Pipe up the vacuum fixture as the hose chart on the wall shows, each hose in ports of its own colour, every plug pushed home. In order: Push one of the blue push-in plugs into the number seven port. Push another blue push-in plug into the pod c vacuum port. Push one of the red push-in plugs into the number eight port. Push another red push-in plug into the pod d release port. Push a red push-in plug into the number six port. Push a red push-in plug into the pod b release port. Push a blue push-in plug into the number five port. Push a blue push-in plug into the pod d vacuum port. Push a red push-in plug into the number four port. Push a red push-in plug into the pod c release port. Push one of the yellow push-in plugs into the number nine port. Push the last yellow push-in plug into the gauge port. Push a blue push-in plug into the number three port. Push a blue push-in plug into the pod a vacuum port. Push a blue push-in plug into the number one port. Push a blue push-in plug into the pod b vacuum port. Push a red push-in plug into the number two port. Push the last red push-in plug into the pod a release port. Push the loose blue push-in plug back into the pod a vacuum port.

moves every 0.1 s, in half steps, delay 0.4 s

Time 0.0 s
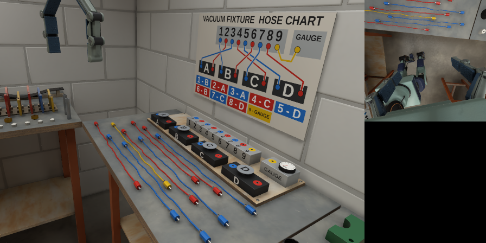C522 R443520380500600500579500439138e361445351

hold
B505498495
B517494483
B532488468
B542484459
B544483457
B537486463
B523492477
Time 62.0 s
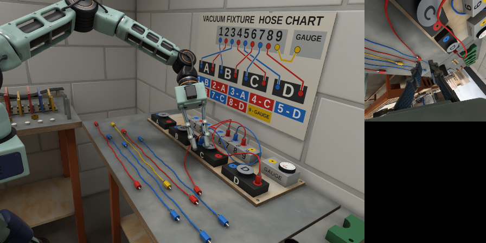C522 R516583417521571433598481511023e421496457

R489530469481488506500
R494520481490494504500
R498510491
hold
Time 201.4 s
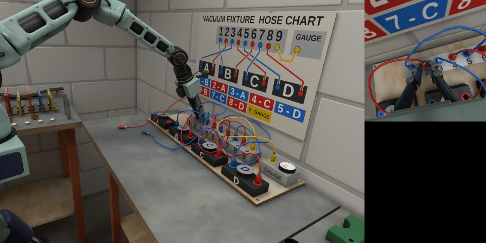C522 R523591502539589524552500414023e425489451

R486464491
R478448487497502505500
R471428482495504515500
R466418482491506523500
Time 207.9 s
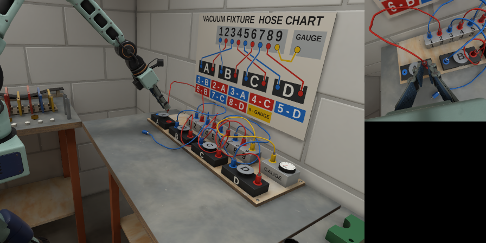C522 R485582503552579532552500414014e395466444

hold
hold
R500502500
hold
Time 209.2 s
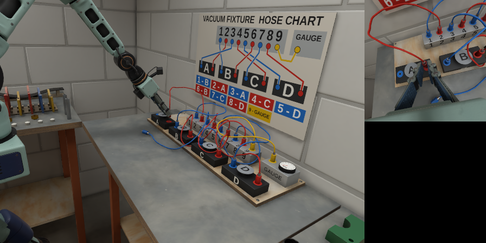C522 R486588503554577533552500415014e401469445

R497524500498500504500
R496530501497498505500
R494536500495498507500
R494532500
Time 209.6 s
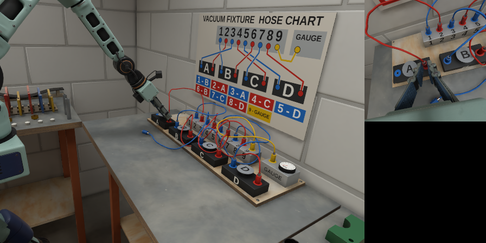C522 R486592503555577533552499415014e402470447

R494524500
R496514498495500504500
R497504500497500503500
R499498498500500500500
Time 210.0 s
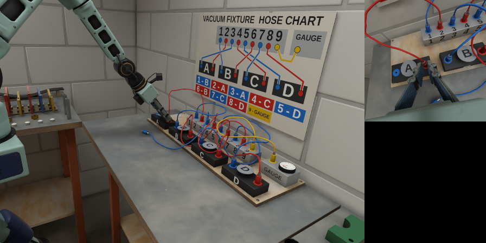C522 R486594503555577533552500415014e404472447

R499494498
R500492500
hold
hold
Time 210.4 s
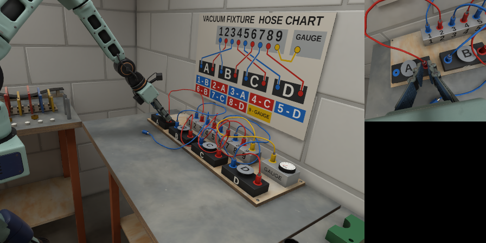C522 R486594503554577533552499415014e403472447

R499498498
hold
R499498498500500500500
hold
R500500500
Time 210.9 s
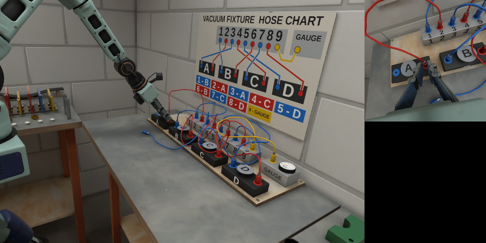C522 R486594503554578533552499415014e403471447

hold
hold
hold
R500500500502500499510
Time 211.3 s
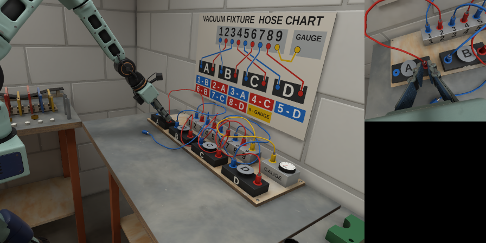C522 R486594503554577533552499415014e403471447

R500500500502500499509
R500500500500500500500
hold
R499498498
R496492495
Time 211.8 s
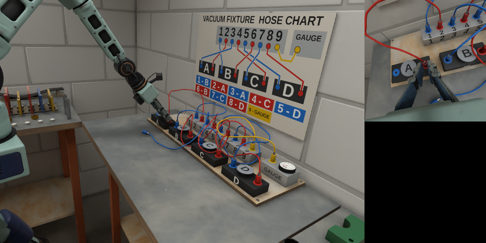C522 R486594503555577533552500415015e404471447

R492484494
R484474490500502503500
R477464488500504506500
R476460484501510513500
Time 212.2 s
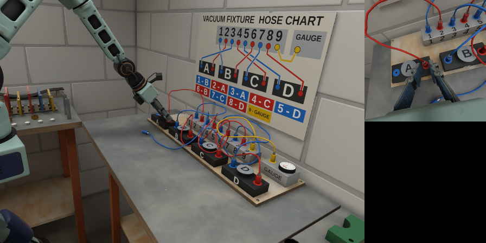C522 R486593503555577533552500415023e403471447

R476462484501516523500
R482468489502520533500
R488476492500524540500
R492484494500526543500
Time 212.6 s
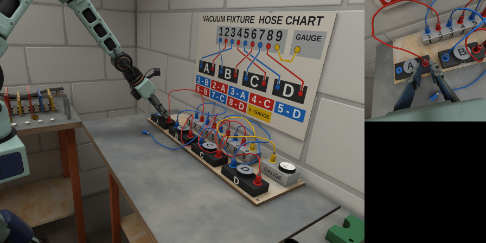C522 R483588501553578532551501414023e398467444

R492494494500528543500
R496506490501528544500
R496512490502528546500
R495516488501526544500
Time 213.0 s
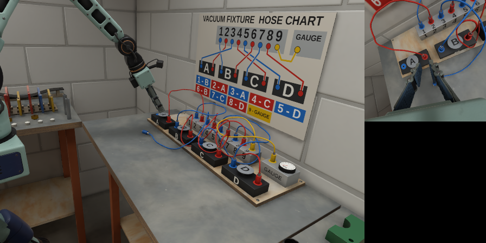C522 R479581498538588526536512408023e394464442

R495518488501526541500
R494520490503526543500
R495520488503526543500
R497520487501526541500
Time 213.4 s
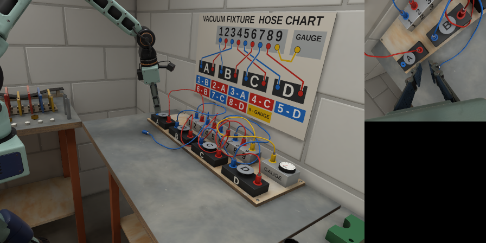C522 R477581496512597521510520403023e402468444

R497520487501526541500
R495520488503524540500
R494520487503524540500
R493522485503526540500e557546493
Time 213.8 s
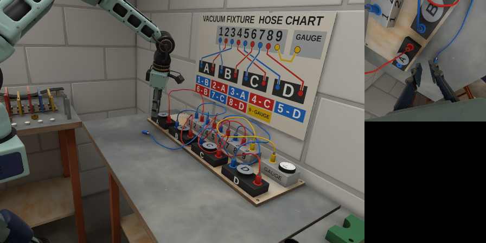C522 R476585493485596522484520403023e416475446

R494522487502524538500
R492522488501520531500
R491522487501516523500
R490516488502510514500
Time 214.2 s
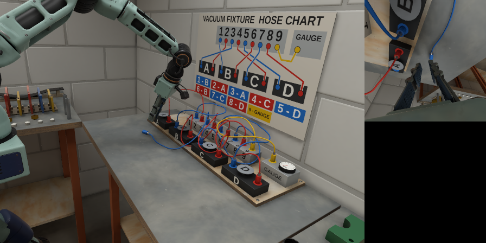C522 R475589490462588528460512409023e430484444

R492512491499504508500
hold
R500502500500500500500
hold
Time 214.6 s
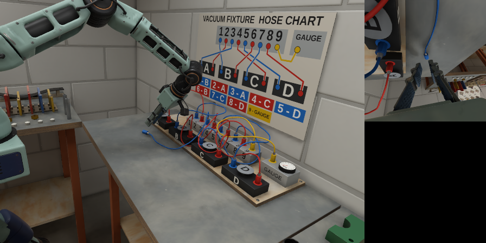C522 R473594488447577536445501417023e439493442

hold
R497508503
R493516504
R490526506501498502500
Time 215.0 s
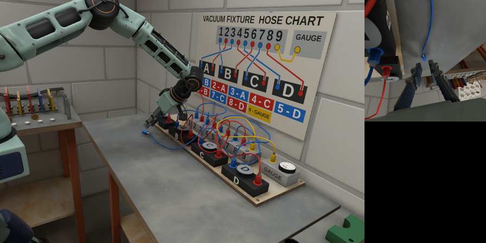C522 R472595486445575537443499418023e440494442

R489530509
R492528507
R494520505
R496514501
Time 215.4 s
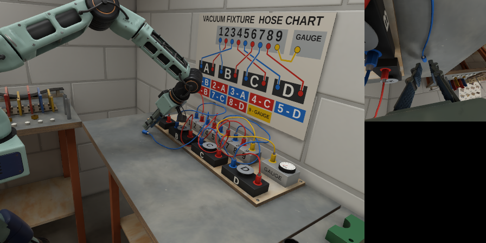C522 R471598487445574537443499418023e440495442

R498510501500500500476
hold
hold
hold
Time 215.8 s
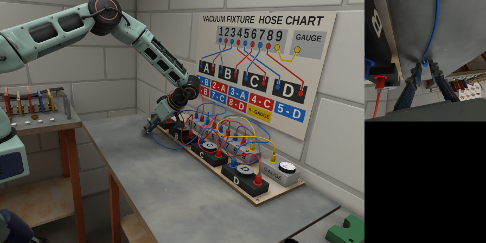C522 R469603488444574537444499417023e441498444

hold
hold
R500498500
R502492499500500497500
